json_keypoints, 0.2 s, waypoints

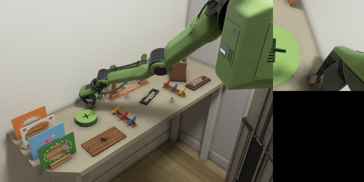R 545 -518 24, -11 -32 -94, 95 -33 0, 7, tips 15 30 124, 16 60 126, 6 44 69, -10 40 60. Base. Camera 461 626 818, -12 -83 -54, -99 13 2
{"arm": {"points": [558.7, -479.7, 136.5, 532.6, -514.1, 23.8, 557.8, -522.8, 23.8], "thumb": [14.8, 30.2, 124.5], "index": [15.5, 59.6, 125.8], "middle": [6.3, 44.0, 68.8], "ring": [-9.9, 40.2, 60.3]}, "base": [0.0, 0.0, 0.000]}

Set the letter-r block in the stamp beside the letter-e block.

{"arm": {"points": [558.8, -479.8, 139.8, 535.7, -515.4, 27.1, 554.6, -522.0, 27.1], "thumb": [16.1, 45.4, 120.3], "index": [17.6, 44.6, 120.6], "middle": [6.3, 44.0, 66.2], "ring": [-10.0, 41.4, 57.6]}}
